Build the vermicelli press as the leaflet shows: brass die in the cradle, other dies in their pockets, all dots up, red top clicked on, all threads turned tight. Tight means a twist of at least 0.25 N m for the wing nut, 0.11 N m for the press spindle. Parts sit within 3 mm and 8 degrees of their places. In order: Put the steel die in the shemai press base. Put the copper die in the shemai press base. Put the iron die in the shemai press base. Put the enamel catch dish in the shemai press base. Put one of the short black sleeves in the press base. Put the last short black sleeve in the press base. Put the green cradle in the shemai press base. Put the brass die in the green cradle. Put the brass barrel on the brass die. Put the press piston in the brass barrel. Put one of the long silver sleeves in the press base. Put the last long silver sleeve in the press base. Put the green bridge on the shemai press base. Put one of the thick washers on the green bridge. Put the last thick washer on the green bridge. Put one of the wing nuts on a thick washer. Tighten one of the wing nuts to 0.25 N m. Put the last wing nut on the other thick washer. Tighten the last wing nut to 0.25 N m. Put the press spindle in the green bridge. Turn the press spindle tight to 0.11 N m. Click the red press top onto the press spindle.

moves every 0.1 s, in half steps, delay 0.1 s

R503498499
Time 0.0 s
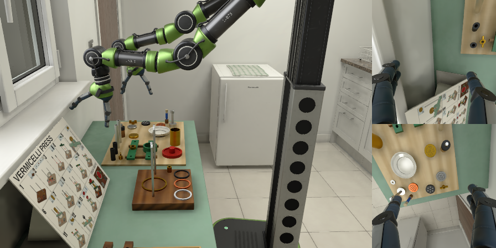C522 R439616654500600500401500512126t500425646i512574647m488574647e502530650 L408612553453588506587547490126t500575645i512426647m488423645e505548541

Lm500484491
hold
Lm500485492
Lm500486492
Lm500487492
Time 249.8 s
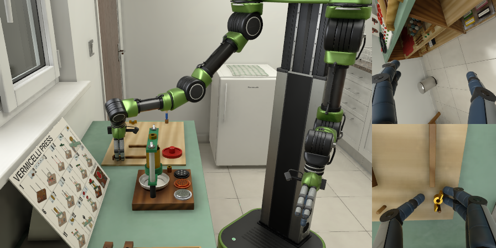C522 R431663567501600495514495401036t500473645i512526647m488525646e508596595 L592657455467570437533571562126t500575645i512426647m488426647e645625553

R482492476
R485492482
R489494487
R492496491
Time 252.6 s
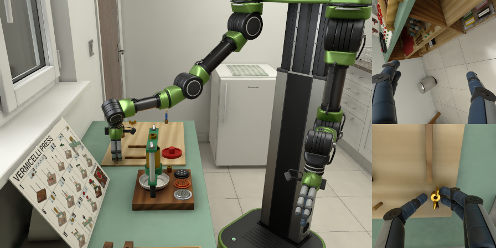C522 R429663566501600495514495401024t500479645i512520647m488520646e505591593 L592657455467570437533571562126t500575645i512426647m488426647e645625553

Rt500505500i500495500m500496500
Rt500505500i500495500m500496500
Ri500494500m500496500
Rt500505500i500494500m500496500
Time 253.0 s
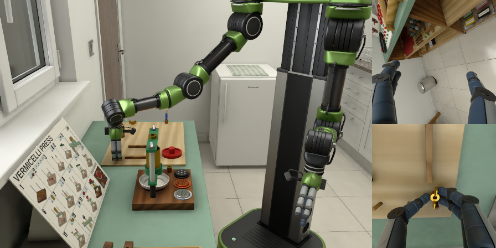C522 R429663566501600495514495401013t500485645i512514647m488516646e505591593 L592657455467570437533571562126t500575645i512426647m488426647e645625553

Rt500499500i500500499m500496500
Rm500496500
Rt500502499i500496499m500500499
Rt500506498i500493498m500498499
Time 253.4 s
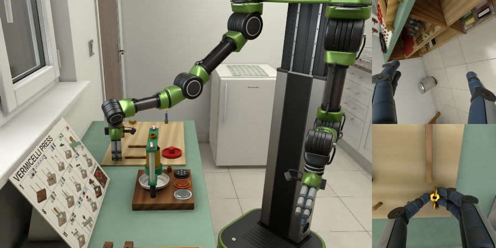C522 R429663566501600495514495401012t500484645i512514647m488513647e505591593 L592657455467570437533571562126t500575645i512426647m488426647e645625553

R502498501t500510497i500491498m500496498
Rt500512496i500491497m500494498
hold
R503498499t500510496
hold
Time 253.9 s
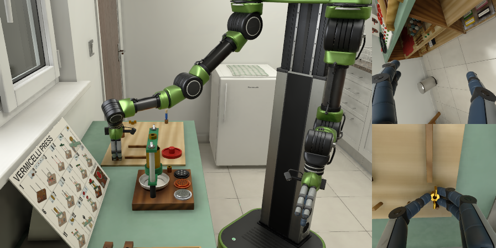C522 R429663566501600495514495401009t500486645i512512647m488512646e505591593 L592657455467570437533571562126t500575645i512426647m488426647e645625553

hold
R506494501
R511490504
R511484504t500508497m500496499
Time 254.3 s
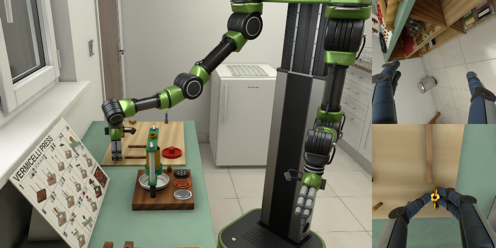C522 R429663566501600495514495401009t500486645i512512647m488512646e505592593 L592657455467570437533571562126t500575645i512426647m488426647e645625553

R510480503t500507498i500493497m500497499
R505484503
hold
Rm500495498
